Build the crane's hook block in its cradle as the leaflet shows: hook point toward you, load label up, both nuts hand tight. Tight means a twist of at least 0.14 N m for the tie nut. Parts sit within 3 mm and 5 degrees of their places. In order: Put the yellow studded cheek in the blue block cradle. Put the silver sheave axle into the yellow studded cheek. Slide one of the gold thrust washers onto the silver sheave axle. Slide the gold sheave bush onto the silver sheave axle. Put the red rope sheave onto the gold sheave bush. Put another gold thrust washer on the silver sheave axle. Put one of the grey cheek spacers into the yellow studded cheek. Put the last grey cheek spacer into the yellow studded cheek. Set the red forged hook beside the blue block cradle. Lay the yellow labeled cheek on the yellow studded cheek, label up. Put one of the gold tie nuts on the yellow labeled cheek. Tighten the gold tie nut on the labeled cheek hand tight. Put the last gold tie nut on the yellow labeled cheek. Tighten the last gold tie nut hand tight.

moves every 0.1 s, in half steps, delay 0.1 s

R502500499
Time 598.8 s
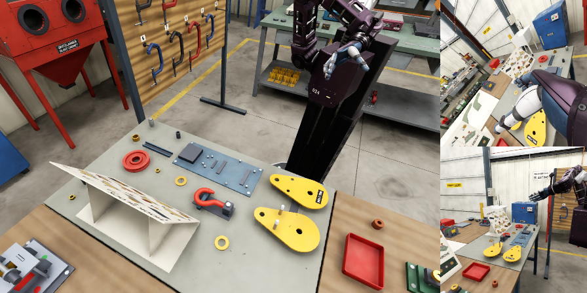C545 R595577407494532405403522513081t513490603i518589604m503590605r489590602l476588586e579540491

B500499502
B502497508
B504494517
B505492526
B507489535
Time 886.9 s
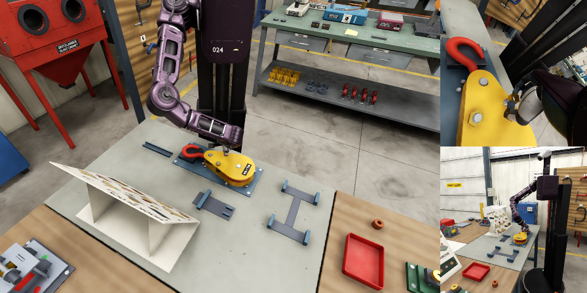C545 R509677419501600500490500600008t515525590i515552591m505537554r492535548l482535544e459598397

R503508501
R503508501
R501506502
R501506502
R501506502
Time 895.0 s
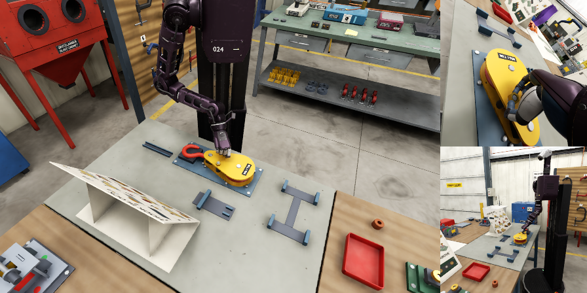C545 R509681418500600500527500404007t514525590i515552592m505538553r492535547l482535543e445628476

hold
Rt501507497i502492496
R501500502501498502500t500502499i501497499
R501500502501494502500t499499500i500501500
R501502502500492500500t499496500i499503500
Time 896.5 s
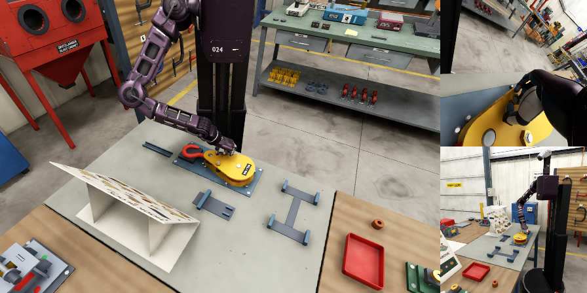C545 R509682419500600499592500539016t514520590i514559591m505537562r492534555l482533549e432604413

R501498497501378502500
R503496503503374501500
R504496505503374501500
R503498503503374501500l501500501
R503498503501380502500e606492477
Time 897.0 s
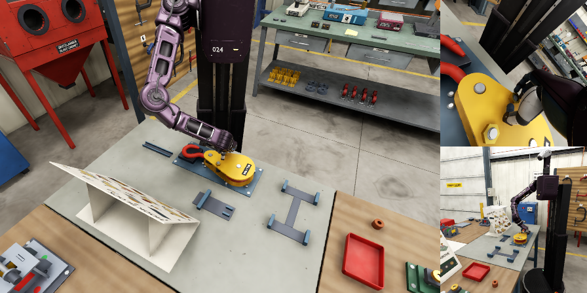C545 R509681419501600500509500600016t514520590i514559591m505537562r492534555l482533550e456600399

R503498501501418502500
R503500501501464502500
R501500502
hold
Rt501504500i500495500
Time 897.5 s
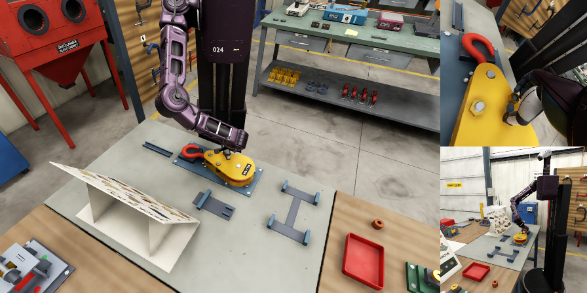C545 R509681419500600501473499596016t514520590i514559591m505537562r492534555l483533550e465599398

Rt501505500
Ri501495500
R501500502500502500500i500496500
R501500502500504500500t500498500i500499500
R501500502500508500500t501507497i502492496m500500499r500500499l500500499
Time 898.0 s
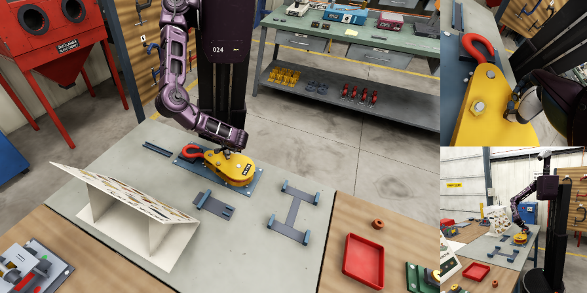C545 R509681419500600501474499597009t514523590i515553592m505537562r492534555l483533550e465599398

R501500502498516501500t502518491i504483489m500500497r500500497l500500498
R502500499498552501500t503524485i505478483
R502500499500594500500t503522487i505479485m500500497l500500498e418504514
R500500500499618498500t502523487i505478485m500500497r500500498l500500498
R500500500500624500500t502521488i505479486r500500498
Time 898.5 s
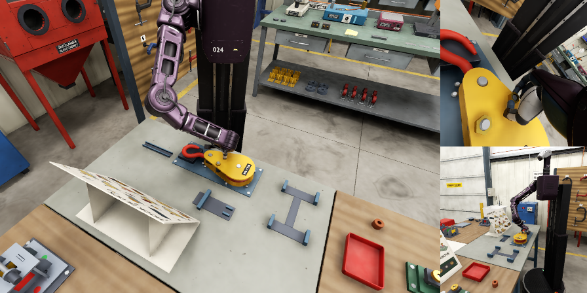C545 R509681418500600500531500595007t515525590i515553591m505537558r492534552l482533547e451600401

R500502500500622500500t501519489i504480487m500500497r500500498l500500498e405502537
R500502500500618500500t502516491i504482490r500500498e413510551
R503500501501618497500t501513493i503485492m500500498r500500498l500501498e410546597
R501500502501618497500t501511494i503487493m500500498r500500498e419572639
R501500502500620500500t500511495i502489494r500501498l500501498
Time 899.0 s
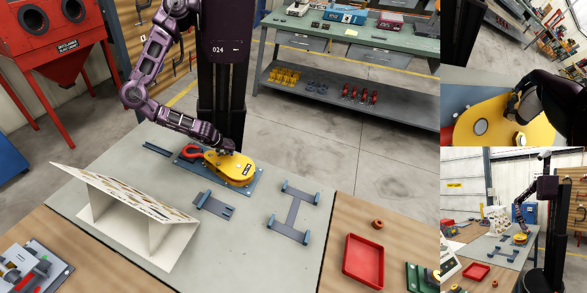C545 R509681418500600500598499519007t515525591i516552592m505537554r492534549l482534545e428608421

R502502504498620501500t500509496i500490495m500501498
R501500502498624501500t501508496i499491495
R500500500498626501500r499501499
R500500500498626501500
R498502501498624501500
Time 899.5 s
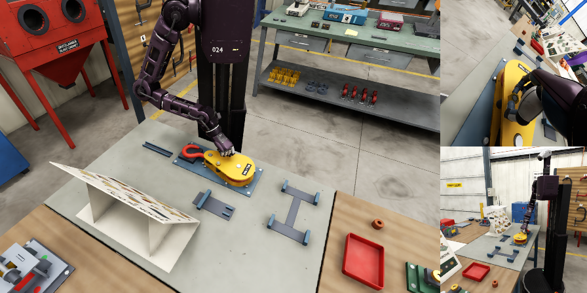C545 R509681418501600500555500416007t514525590i516552592m505538552r491536547l482535543e434625464

R496502502499592503500
R499500503499546503500
Rt501509496i501489494
hold
hold
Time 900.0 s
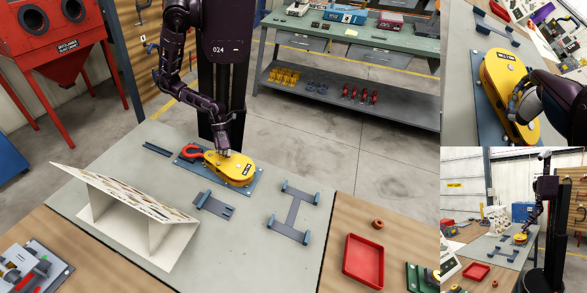C545 R509681418500600500527500404007t515525590i515552592m505538552r491536547l482535543e446628479

R498500501501498502500t500504498i501495498
R500500500501496502500t499500500i501500500
R500500500500494500500t499497500i500503500
R501500502500490500500t499495500i500505500
R503500501500458500500t499494501i499506500m500499503r500499502l500499502
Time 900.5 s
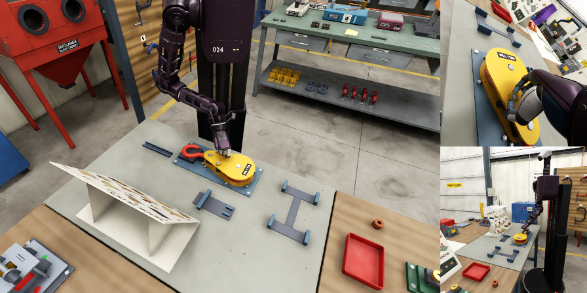C545 R508681418500600500531500405012t514522590i515556592m505538552r491536547l482535543e445628478

R505500497500414500500t499497500i499504499m500500505r500498505l500499503e412478395
R503502497500384500500m500500506r500500504l500499502
R501502497501374502500t500501500m500500505r500500502l501499504
R502502499502374499500m500499504r500500502
R502500499502374499500m500499503l501500503
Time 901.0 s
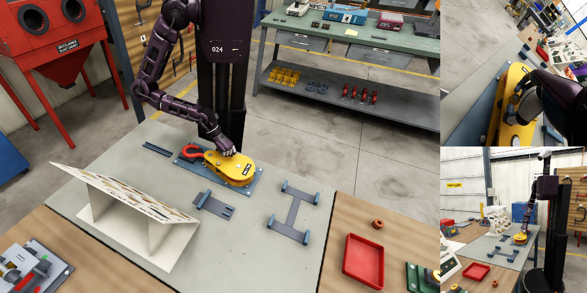C545 R509682419500600499595500469016t514520591i514560591m505537560r491534552l482533548e426618443

R499500498503376501500r500500502
R498498496503376501500m500500501r500500502l500500501e552418332
R498500496501376502500
R499498498503374501500
R501498502503374501500r500500501
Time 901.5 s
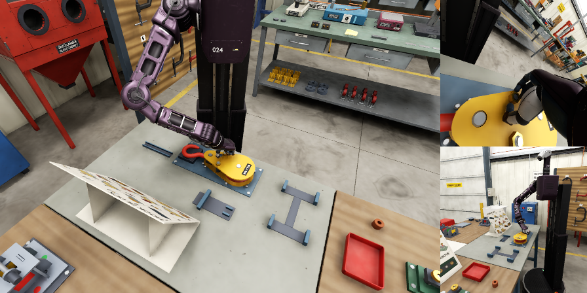C545 R509682418500600499572501570015t514520591i514560591m505536562r491534555l482533550e439602407

R504496505503374501500
R504498505503374501500
R503498503501376502500
R503498501501408502500e582490482
R502498499501456502500
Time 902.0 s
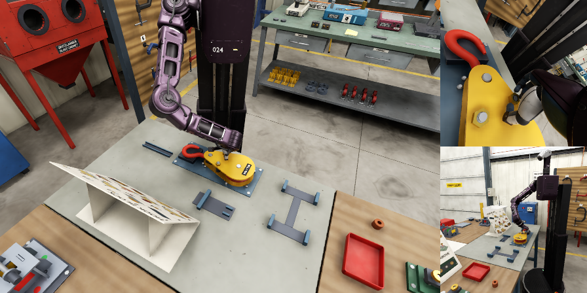C545 R509681419501600500478500597015t514520591i514560591m505536562r491534555l482533550e463601399

hold
hold
R501500502
hold
R503500501498502501500t501505500i501496501
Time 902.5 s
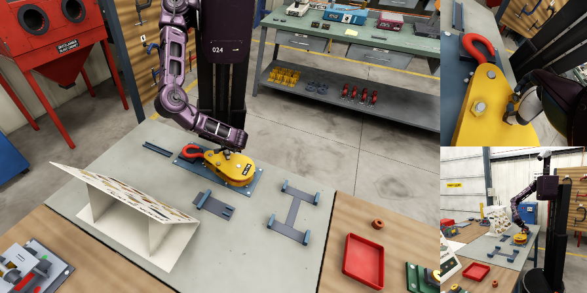C545 R509681419500600501473499596015t514520591i514560591m505536562r491534555l482533550e465600399

R503500501498512501500
R501500502500518500500i500495500
R501500502500514500500i500495500
R501500502500510500500t500501498i500496498
R501500502500510500500t501510495i502489494m500500498r500500498l500500499
